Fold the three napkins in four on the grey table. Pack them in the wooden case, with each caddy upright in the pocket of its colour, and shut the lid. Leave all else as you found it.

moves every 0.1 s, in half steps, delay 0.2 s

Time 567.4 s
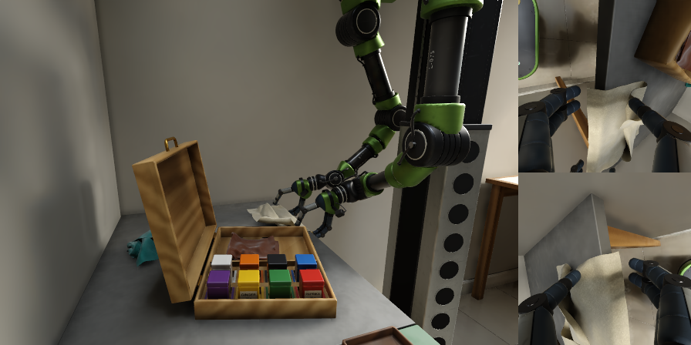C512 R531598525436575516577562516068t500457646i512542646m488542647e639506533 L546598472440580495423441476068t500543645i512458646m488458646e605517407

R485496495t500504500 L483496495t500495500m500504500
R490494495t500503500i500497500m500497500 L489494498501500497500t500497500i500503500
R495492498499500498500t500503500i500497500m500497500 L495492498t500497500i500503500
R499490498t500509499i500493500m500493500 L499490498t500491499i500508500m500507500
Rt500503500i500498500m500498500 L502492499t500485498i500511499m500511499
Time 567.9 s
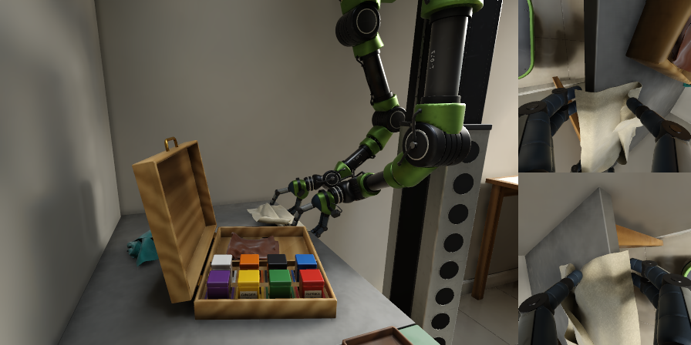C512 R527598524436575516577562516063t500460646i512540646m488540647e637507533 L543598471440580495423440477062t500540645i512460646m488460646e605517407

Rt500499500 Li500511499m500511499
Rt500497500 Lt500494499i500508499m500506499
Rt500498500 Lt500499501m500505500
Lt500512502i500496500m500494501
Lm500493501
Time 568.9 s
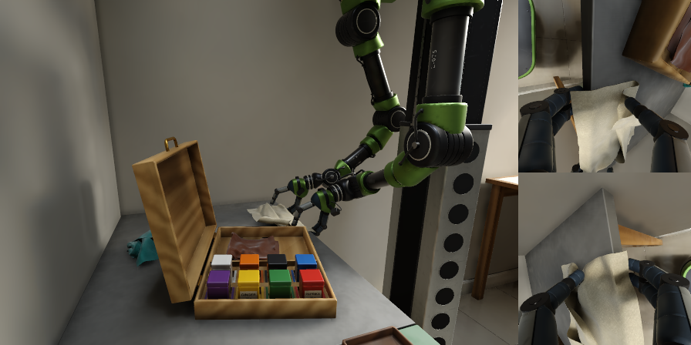C512 R527596524436576515577562515058t500462645i512537646m488537647e638506533 L543596471441580495423441476059t500537646i512462647m488462647e605517406

R504496501t500506499i500496500m500495499 Lt500491499i500506499m500506499
Rt500506499i500495500 L503496501t500486497i500511498m500510498
R506494500501500497500t500505499m500495499 L504496501501500497500t500484497i500513498m500513498
R506494500t500504500i500495500m500495500 L504494501t500491499i500510499m500508499
R509494501501502497500t500500501i500499500m500499501 L504494501t500498501i500507500m500505500
Rt500500501i500499500m500499501 L503494501t500503501i500504500m500502500
R507496502502502499500t500500501i500499500m500499500 L503496501t500505501i500502500m500501500
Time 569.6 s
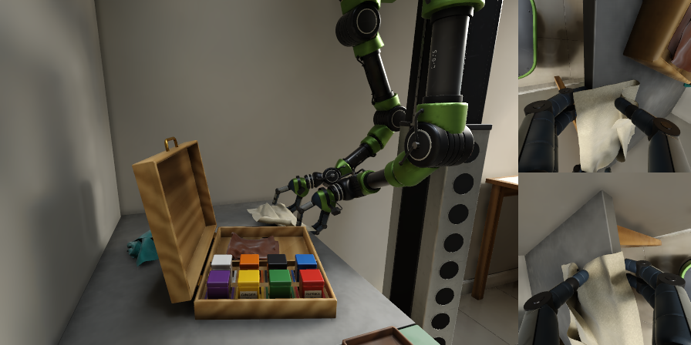C512 R528596524437576516578561516046t500469644i512532646m488532646e639506533 L543596471441581495422442476033t500521643i512470646m488472646e605517405

R507496502501502497500t500502500 L503496501501500497500t500507502i500501501m500499501
R507496502t500501500m500499500 L504496501t500504502i500499501m500500501
R507496502501500496500t500503500i500496500m500495500 L504496501501500496500t500499501i500501500
R506496500501500496500t500504500i500495500 L506496500501502496500t500493499i500504499m500504499
R506496500t500504500m500495500 Lt500492498i500506499m500505499
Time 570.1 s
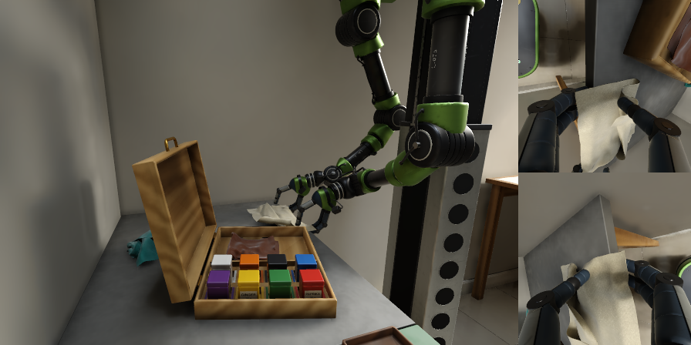C512 R529595525438577517578560515043t500470645i512530646m488531646e640505535 L544595471442581496422443476038t500527645i512471647m488472646e605517405

R506498500501502496500t500501500i500499500m500499500 L506498500501500496500t500498500i500505500m500505500
R507498502t500505498i500497499m500496499 L504498501501500496500i500504501
Rt500505500i500495500m500495500 L505498502t500499500i500501500m500501500
R505498502501500497500i500496500 L505498502501500497500t500501501i500501500
R504498501501500497500i500497501m500496501 L505498502501500497500t500499500i500502499m500501500
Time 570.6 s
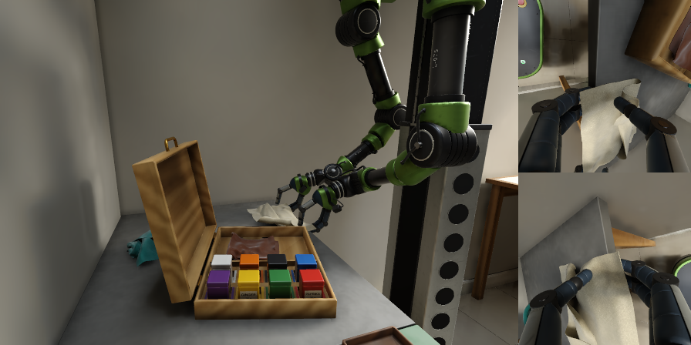C512 R530594525440578517580558515035t500474645i512526646m488526646e640504536 L545595471444583496420445476028t500522645i512476646m488477646e605517404

R504500501499500496500t500504500i500496500m500496500 L504498501t500495499i500505499m500504499
R504500499t500504500i500496500m500495500 L504500501501500497500t500496500i500505500m500504500
R504500501499502498500t500504500i500495500m500495500 L506500500501500497500t500496501
R504500499501500497500t500504500i500495500m500495500 Lt500497501i500503501m500503501
R504500499501500497500t500504500i500495500m500495500 L505500502501500497500t500496500i500504500m500503500
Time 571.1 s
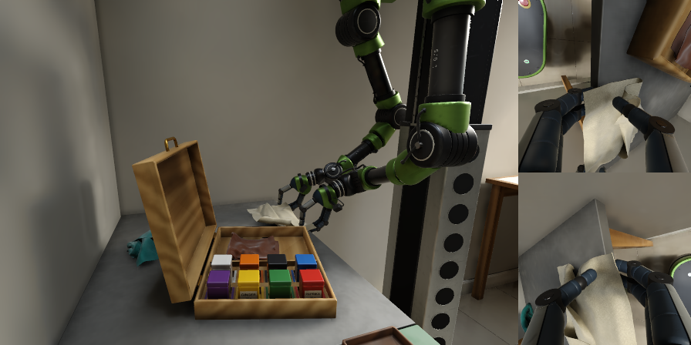C512 R531594525442579517581556515023t500480645i512520647m488520647e641504535 L546594472446584496419447476023t500520645i512480646m488479646e605517403

R504500499501500496500t500501500i500499500m500499500 L505500502t500495500i500505500m500504500
Rt500505498i500496498m500495498 L505500502501502497500t500495500i500505500m500504500
R503500501t500504500i500495500m500495500 L504500501501502497500t500495500i500505500m500504500
R503500501499502498500i500496500 L504502501t500495500i500505500m500504500
R503502501t500502501m500497501 L504502501501500496500t500495500i500505500m500504500
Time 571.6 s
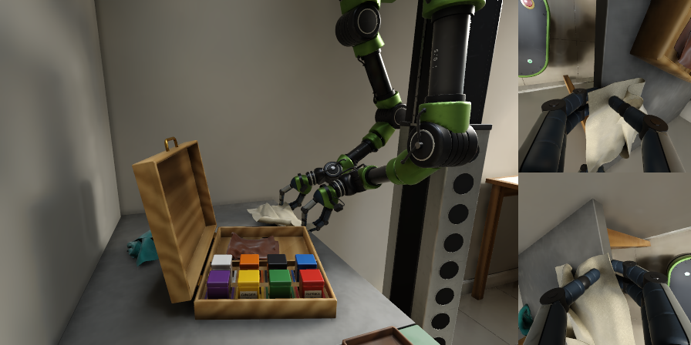C512 R532595525444581518583555514012t500485645i512514646m488514646e642504536 L547595472447585497418448475011t500513646i512486647m488485646e605517403

Rt500503500i500496500m500496500 L504502501t500495500i500505500m500504500
R502502499501500497500t500504500m500495500 Lt500495500i500505500m500504500
Rt500504500i500496500m500495500 Lt500495500i500505500m500504500
Rt500504500i500496500m500495500 Lt500495500i500501500m500504500
R499498498500500500500t500504500i500496500m500499499 Lm500505500
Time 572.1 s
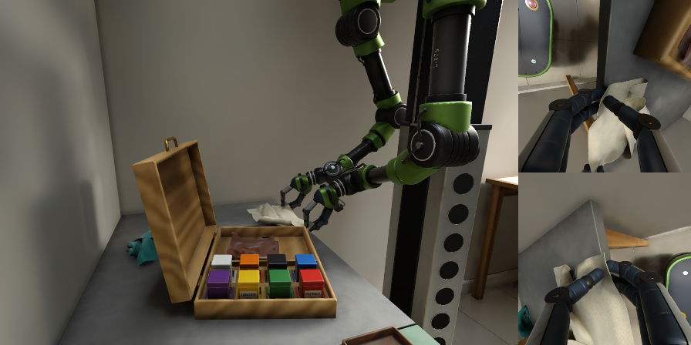C512 R533595525445581518583554514000t500491645i512509646m488508647e642504536 L548595472449586498417450476000t500506646i512492647m488490646e606517403

Rt500505500i500495500m500500499 Lm500505500
Rt500505500i500495500 Lt500498499m500506500
Rt500505500i500494500 Lm500507499
R500500500t500507497i500494497m500493498 Lt500494497i500505498m500505498
Rt500514493i500488494m500487496 Lt500487494i500510496m500508495
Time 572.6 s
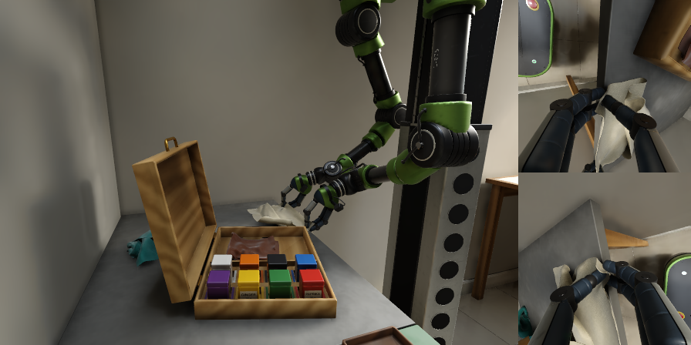C512 R533595525445582518583553514000t500494646i512506648m488507647e642504537 L548595473449586498417450476000t500505647i512492648m488493648e606517403

Rt500517490i500486492m500485494 Lt500484492i500512495m500511494
Rt500512494i500489495m500489496 Lt500489495i500509496m500508496
Rt500507496i500493497m500493497 Lt500492496i500507497m500506497
Rt500507497 Lt500491496m500507497
Lt500490496i500508497
Lt500489495m500508496
Li500509496m500509496
Lt500488494i500510496m500510496
Lt500487493i500511495
Lt500486493m500511495
Li500512495m500512495
Lt500485492m500512494
Lt500484491i500513494m500513494
Lt500483491i500514494
Lm500514493
R500496500 L499498498t500482490i500515493
R500488500502502499500 L500490500502502499500
R500478500501504497500 L499478498503502497500
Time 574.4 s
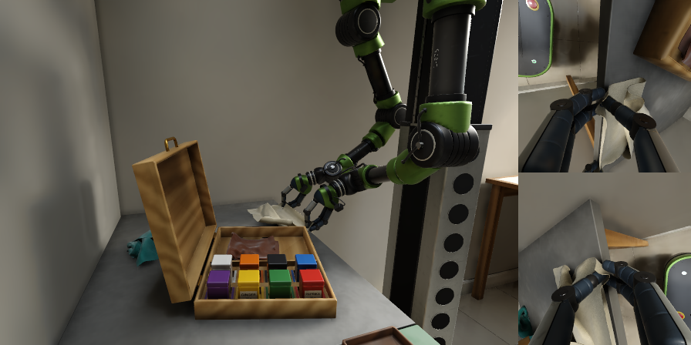C512 R533595525445582518583553514000t500495646i512505647m488506647e642504537 L548595473449586498417450476000t500503646i512492647m488494647e606517403

R500464500502506495500 L499464498505504496500
R497454499504508494500 L495454498506506494500
R492450496506510492500t500508496 L485450495508508493500
R485452495506510492500t500509496i500492497m500492497 L474450492507508491500
R480456492505508490500t500510495i500491496 L464454489508508493500
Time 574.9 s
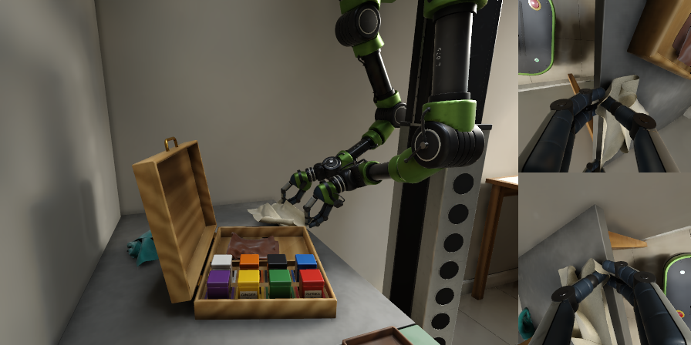C512 R533590526447582520585552512000t500495646i512505647m488506647e642503540 L548591473451587500415452476000t500503646i512492647m488494647e606517399

R476460492504508492500m500491496 L458456489508506493500
R473460490504508492500 L457460488506506494500
R472460493504508492500t500511495 L455460488506506494500
R474458492504508492500i500490496m500491496 L458458489506506494500
R477458495m500490496 L459456491505506496500
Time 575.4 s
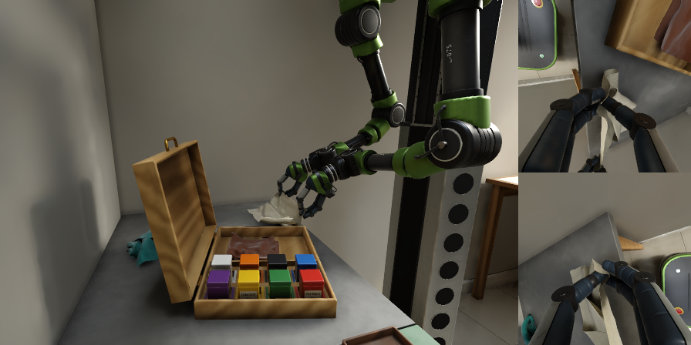C512 R529582525453584526588547509000t500495646i512505647m488506647e640503544 L541582471456590507412459478000t500503646i512492647m488494647e611515394

R477456495502506495500t500512494 L461454493505506496500
R477454495i500490495 L461454493503506497500
R477454495503506497500 L462454490503506497500
R479454495503504497500t500513494i500489495 L463454492503506497500
R479454495503504497500m500489495 L463454492503506497500
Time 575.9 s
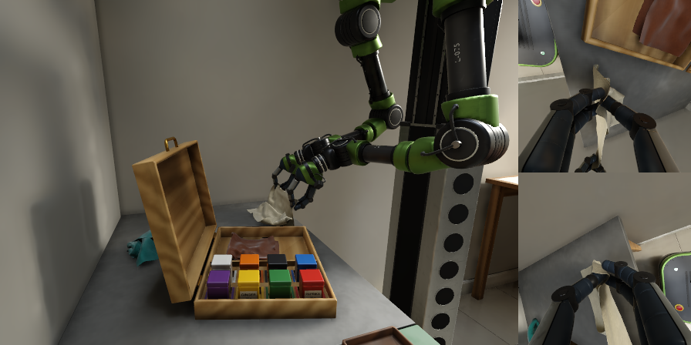C512 R524573524457586529590543505000t500495646i512505647m488505647e638505543 L533574470461591512409463481000t500503646i512492647m488494647e615515394

R480456497502504495500t500513493 L464456494504506499500
R484462497t500514493 L468462494504504499500
R489470498501504497500i500488495 L475470494
R493482498m500488495
L493490498
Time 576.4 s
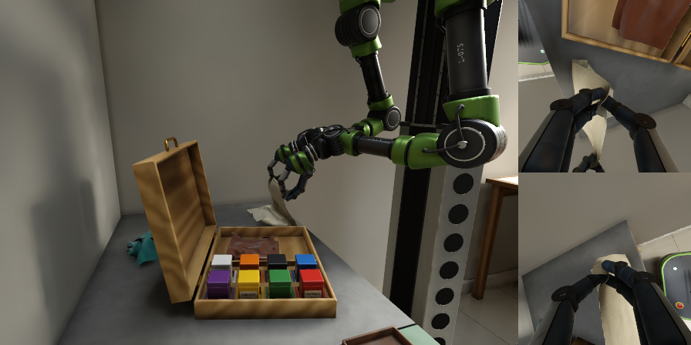C512 R520565523460586531591541504000t500495646i512505647m488505647e635506541 L526565469463592515408466483000t500503646i512492647m488494647e617515396

Rt500515492i500488494
Ri500487494
Rm500488494
Rt500516492m500487494
hold
Rt500516491
R502498499t500517491i500486493 L502496499
R502488499m500486494 L502488499499502498500
R502476499 L502476499
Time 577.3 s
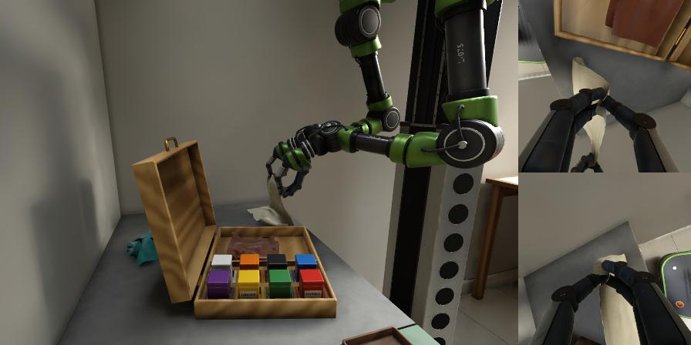C512 R519563523461586532592540503000t500495646i512504647m488505647e634507541 L524563468463592516407466484000t500503646i512492647m488494647e617515397

R500460500499500498500m500486493 L502460499501502497500
R500448500 L502446499501500496500
R501438502501500496500 L502438499501500496500
R503436501 L502434499501500496500
R503434501501500496500 L502434499
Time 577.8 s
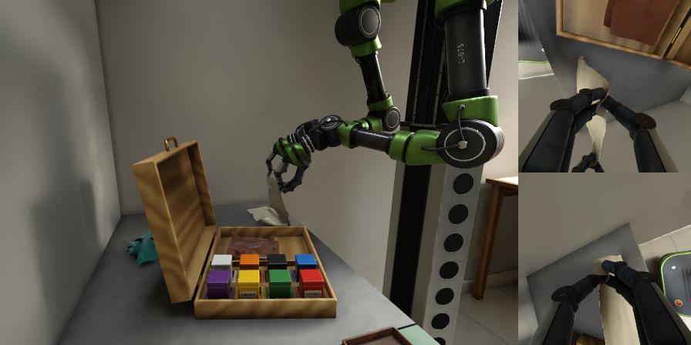C512 R519558523462587532592540503000t500495646i512504647m488505647e634507541 L525558468465592516407467484000t500503646i512492647m488494647e617515397

R502434499 L502434499501502496500
R502434499499502498500 L502434499
R504434499499502498500 L504434501
R506434500 L506434500
R509434501 L511436500
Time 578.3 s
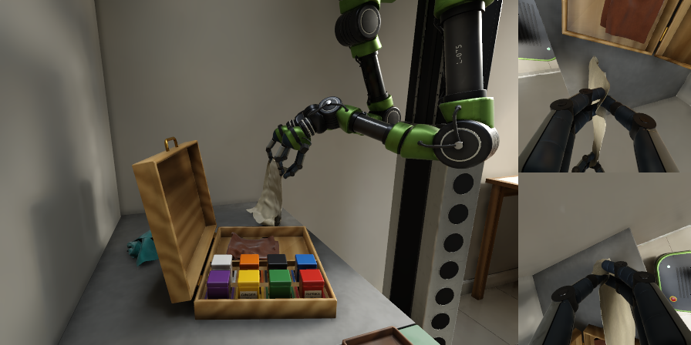C512 R519546523464588532593537502000t500495646i512504647m488505647e634507540 L525545468467593517406470485000t500503646i512492647m488494647e616516399

R513436502 L515436501
R516440503 L517440500
R515448501 L515448501
R513460502 L513460500
R509476501
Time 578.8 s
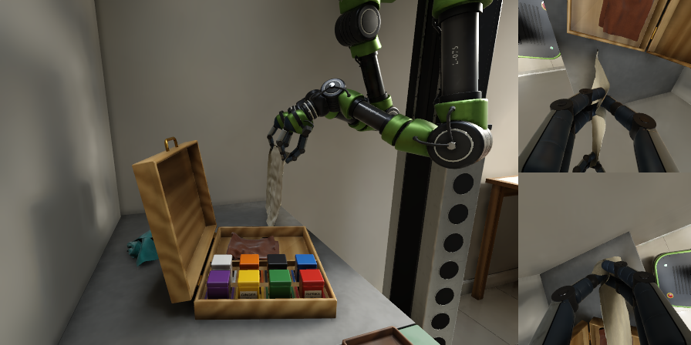C512 R521533523465588532593537502000t500495646i512504647m488505647e634507541 L527533469468593517406470485000t500503646i512492647m488494647e614516401

L504486501
hold
hold
hold
hold
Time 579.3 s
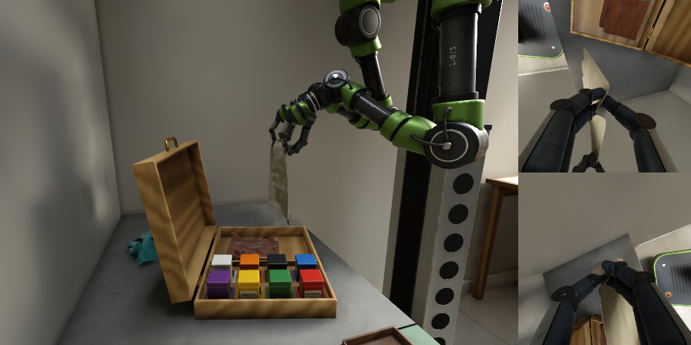C512 R523528523465588532593537502000t500495646i512504647m488505647e634507541 L528528469468593517406470485000t500503646i512492647m488494647e613516402

hold
hold
hold
hold
hold
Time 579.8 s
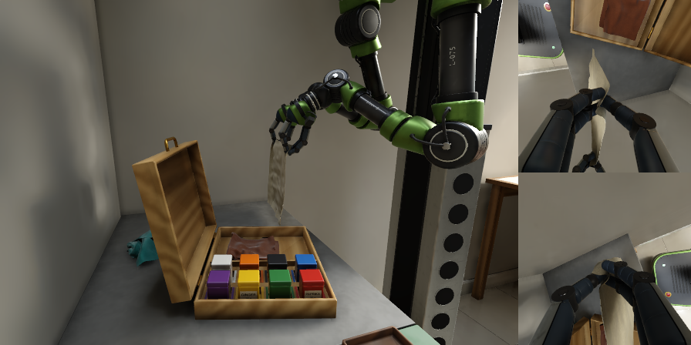C512 R523528523465588532593537502000t500495646i512504647m488505647e634507541 L528528469468593517406470485000t500503646i512492647m488494647e613516402

hold
hold
hold
hold
hold
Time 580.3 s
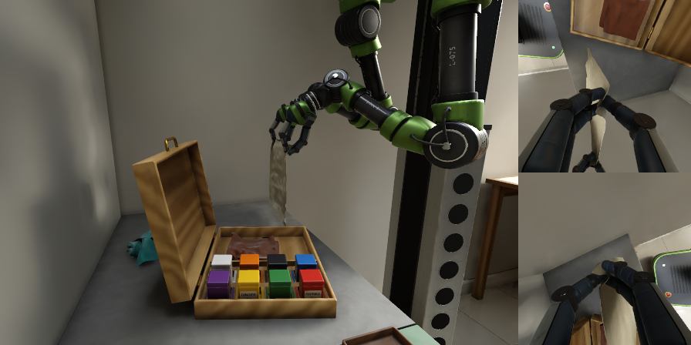C512 R522528523465588532593537502000t500495646i512504647m488505647e634507541 L528528469468593517406470485000t500503646i512492647m488494647e613516402

hold
hold
hold
hold
hold
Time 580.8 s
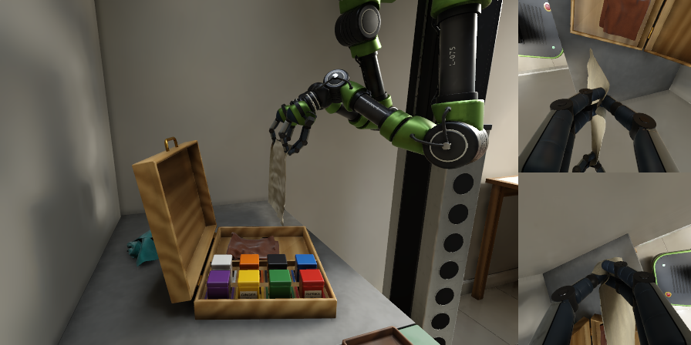C512 R522528523465588532593537502000t500495646i512504647m488505647e634507541 L528528469468593517406470485000t500503646i512492647m488494647e613516402

L501502497
R499506498 L499508498
R496514499 L495516498
R489524498 L489526498500498500500
R482534498 L482534496
